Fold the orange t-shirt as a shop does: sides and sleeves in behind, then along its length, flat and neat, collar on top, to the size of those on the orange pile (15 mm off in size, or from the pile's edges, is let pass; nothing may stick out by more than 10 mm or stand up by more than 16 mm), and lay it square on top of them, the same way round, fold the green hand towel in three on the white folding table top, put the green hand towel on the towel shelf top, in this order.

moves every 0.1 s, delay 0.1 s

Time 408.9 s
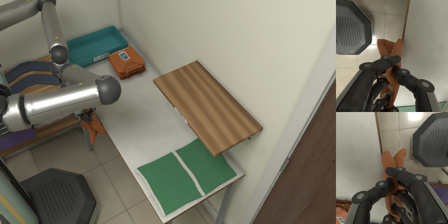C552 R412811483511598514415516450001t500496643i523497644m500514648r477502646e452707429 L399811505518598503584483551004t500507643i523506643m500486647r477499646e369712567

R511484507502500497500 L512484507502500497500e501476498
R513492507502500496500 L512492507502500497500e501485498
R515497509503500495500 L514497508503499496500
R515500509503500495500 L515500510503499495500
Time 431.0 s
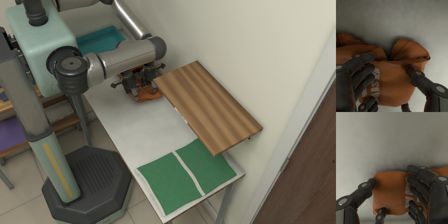C552 R459839541514599502456505590057t500462645i523536647m500536647r477541646e491722498 L482838553501600496545496411053t500532644i523462646m500462646r477462646e436719592

R501500489501502499500 L502500486500503500500t500496500i500505500m500506500r500506500
R500501489500503499500 L501500486t500499501m500505500
R500501489500503499500 L501500486500503500500i500502500
R499500489501503500500 L500500487500503500500t500501501m500503500
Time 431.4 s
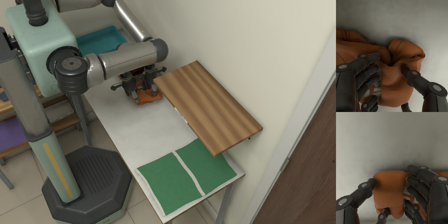C552 R460839537516599502459504591057t500462645i523536647m500536647r477536647e493723496 L483839548501600496542496409040t500526643i523469646m500468646r477470646e438720588

R499500489501503500500 L500500487500503500500r500501500
R500501490501502499500 L500500487499502500500
R499501490500502499500 L500501487499502500500t500501500
R499500490500502499500 L500501488500503500500
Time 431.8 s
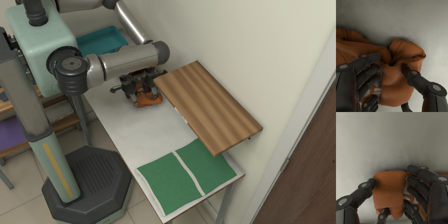C552 R460839532517599503463504593057t500462645i523536647m500536647r477536647e494723493 L484839542500600496538496407039t500527644i523470646m500470646r477471646e440720584

R499500490500503499500 L500500488500503500500
R499501490 L500500488500502501500t500501501
R499501491501502499500 L500501488500502501500
R499500491501502499500 L499500489500502500500i500500501
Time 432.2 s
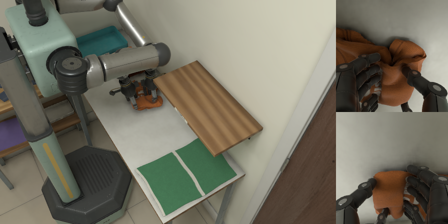C552 R460840528518598502466504594057t500462645i523536647m500536647r477536647e495724491 L484839537499600496534497406040t500527644i523471646m500470646r477471646e442721580

R499500492500502500500 L499500490499502500500t500501500
R499500492500502500500 L499500490499502500500
R499501493500502499500 L499501491500502500500
R499501493 L499501491
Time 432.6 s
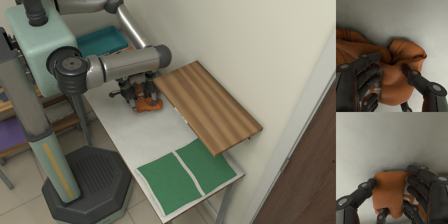C552 R460840524518598503469503595057t500462645i523536647m500536647r477536647e496725489 L484839532499600496531496405041t500528645i523471647m500470646r477471646e443721577

R499500494501501499500 L499500492500501501500
R499500496
hold
hold
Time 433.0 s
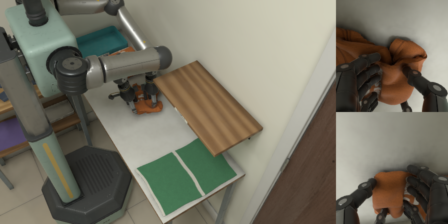C552 R460841522520598503471503596057t500462645i523536647m500536647r477536647e497726489 L484839529498600496529497404041t500528645i523471647m500470646r477471646e444721574

hold
R499492500 L499495500
R498484500499500501500 L499489500499500499500
R498479501 L499484502
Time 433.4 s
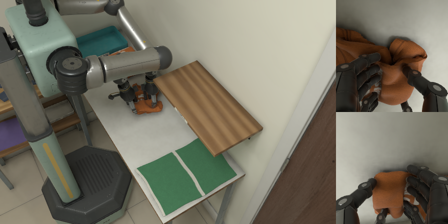C552 R460840522520598503471503596057t500462645i523536647m500536647r477536647e497725489 L484838529498600496529497404041t500528645i523471647m500470646r477471646e444721574

R498478502 L499481503
R497475504 L499478504500500499500t500505501i500498500m500498501r500497501
R497474504499500501500 L499477505t500508500i500494499m500494500r500494500
R496473506 L498475507500499499500t500508500i500494500m500493500r500493500
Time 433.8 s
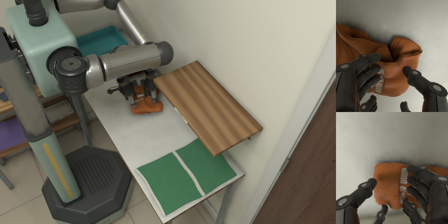C552 R459830523519598502471503596057t500462645i523536647m500536647r477536647e498719489 L484830530499600496529496404041t500529645i523470647m500471646r477471646e443715578

R495473507499499501500e499478505 L498474509500499499500t500506500m500495500
R494473509499499501500 L497474512500499499500
R494475511499499501500e494470509 L496475512500499499500i500499500
R493477511e493471510 L497476514501499499500
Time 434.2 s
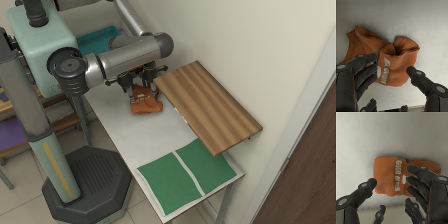C552 R458819526517599501470504595057t500462645i523536647m500536647r477536647e497710490 L483820534501600496530496405055t500537645i523465647m500464647r477464646e441708585

R493479511500499501500e495480506 L497477514
R494482510500499501500 L497480512500499500500
R496487508 L497485510500499500500
R497493505 L498492506
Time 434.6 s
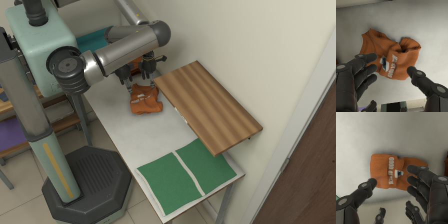C552 R455809531515599501468504595057t500462645i523536647m500536647r477536647e495700494 L482810540502600496532496405056t500537645i523464647m500464647r477464646e438701590

hold
R499499499
hold
R499499500 L499499499
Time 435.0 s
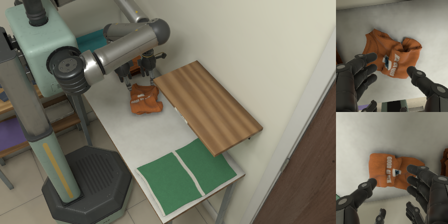C552 R455808532515599501468504595057t500462645i523536647m500536647r477536647e494699495 L482808542502600496532496405056t500537645i523464647m500464647r477464646e437699592

R498499501500499500500 L498499501 B500500499
R497499502 L497499503500499500500 B500500496
R496499503500499500500 L496499505500498500500 B501500492
R496500504500498500500 L495499507500498500500 B501500489
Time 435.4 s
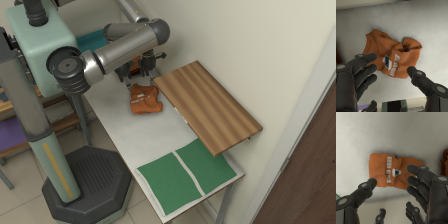C552 R455807533515599501468504595057t500462645i523536647m500536647r477536647e494699495 L482808542502600496532496405056t500537645i523464647m500464647r477464646e437699592

R495500506500497500500 L494500508500497500500 B501500487
R494499507500497500500 L492500510500497500500 B501500485
R493499508500497500500 L491499511500497500500 B501500483
R492500509500496500500 L491499513500496500500 B501500481
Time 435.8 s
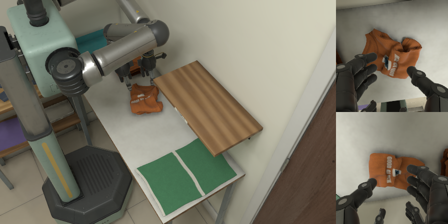C552 R455808533515599501468504595057t500462645i523536647m500536647r477536647e493699493 L482808542502600496532496405056t500537645i523464647m500464647r477464646e439699594

R491500509500495500500 L490499514500496500500 B501500479
R491499510500495500500 L489499515500496500500 B501501478
R491499510500496500500 L489500514501495500500 B502501478
R491499510500496500500 L489500515501495500500 B502500477
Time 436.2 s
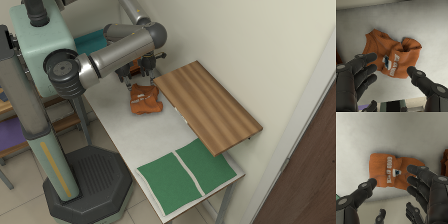C552 R455808533515599501467504594057t500462645i523536647m500536647r477536647e491700490 L482808542502600496532495405056t500537645i523464647m500464647r477464646e442699596

R491500510500496500500 L490499515500496500500 B501500477
R491500509500496500500 L490499513500496500500 B501500478
R491499509500496500500 L489499512500496500500 B502500480
R492499509500496500500e494498508 L490499512500496500500 B502500481
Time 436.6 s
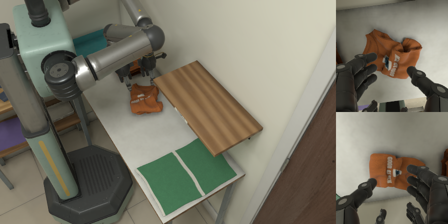C552 R455808532515599500468504595057t500462645i523536647m500536647r477536647e488700487 L482808542502600496532496405056t500537645i523464647m500464647r477464646e446699598

R493500508501496500500 L493500511500496500500 B501500482
R494499507501497500500 L493500510500497500500 B501500484
R495498505500497500500 L493499508500498500500 B501500487
R496499503 L494499506500498500500 B500500490
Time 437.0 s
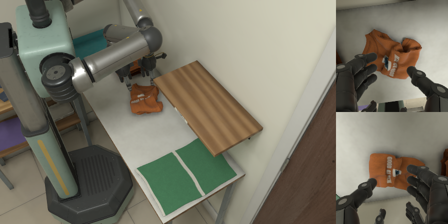C552 R455808533515599501468504595057t500462645i523536647m500536647r477536647e487700485 L482808542503600496532496405056t500537645i523464647m500464647r477464646e449699600

R497500503500499500500 L496499504500498500500 B500500492
R497500501500499500500 L497499502 B500500495
R498499500
hold
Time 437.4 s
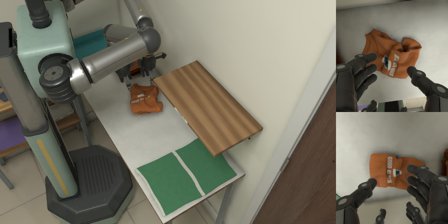C552 R455808532515599501468504595057t500462645i523536647m500536647r477536647e486700484 L482808542503600496532495405056t500537645i523464647m500464647r477464646e450699601

hold
hold
R500502503500502500500t500504500i500496500m500496500r500496500 L500502501500502500500t500496500i500504500m500504500r500503500
R501505508501503501500t500505500i500495500m500495500r500494500 L501505504501504501500t500495500i500505500m500505500r500505500
R502508511501505501500t500505500m500495500 L502507506501505502500t500495500i500505500m500505500
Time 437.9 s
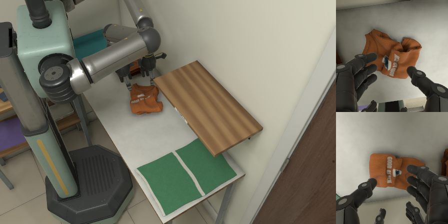C552 R455808533515599500469504595055t500463645i523535647m500536647r477535647e485700485 L482808542502600496531495405055t500537645i523465647m500465647r477464646e450699601

R503510512501506501500t500503499i500498499m500498499r500498499 L502509506501505502500t500498500i500501500m500501500r500501500
R502511513501506501500t500508498i500495499m500496499r500496499 L502511507501506501500t500494499i500503500m500503500r500503500
R502512514501506501500t500502500i500499500m500499500r500499500 L502511507501507501500t500499500i500501500m500501500r500500501
R502513514501507501500 L502512507501507502500t500495499i500503500m500503500r500502500
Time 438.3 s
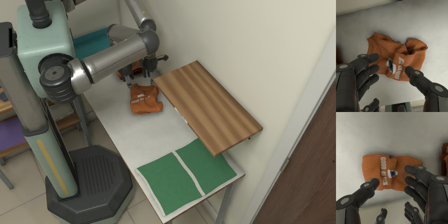C552 R456812539513599500477503597045t500468645i523530646m500531646r477530646e484705487 L483813545499600497523497403046t500532645i523469647m500469647r477468646e451701600

R503514514502507501500 L502514507501507502500t500501500i500501500m500501500
R503515512502507501500 L502515506501507502500t500501500i500500499
R504516511501507501500 L502516505501507502500i500499500m500499500
R503516511501506501500 L502516505501506501500
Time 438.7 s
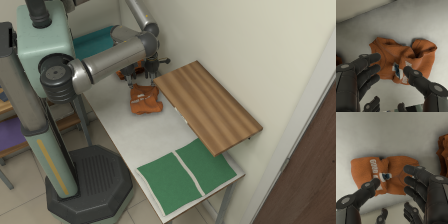C552 R458819545511599500487501599044t500469645i523530647m500530647r477530647e482711490 L485819549496600499513499401042t500531645i523471647m500471647r477470646e452704599

R502516510501505501500 L501515505501505501500
R502515509501504501500 L500515505500505501500
R502514507501504501500e498521499 L501514503500504500500
R502512505501504500500 L501513502501503500500
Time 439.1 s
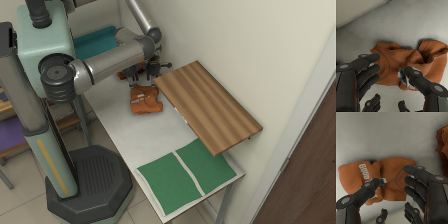C552 R459826550510600500495500600044t500469645i523530647m500530647r477530647e480717493 L485825551494600500505500400044t500531645i523470647m500470647r477470646e453708597

R501511503501503500500 L500511502501503501500
R500505502
R500501500 L499501499
R499499499500500500500
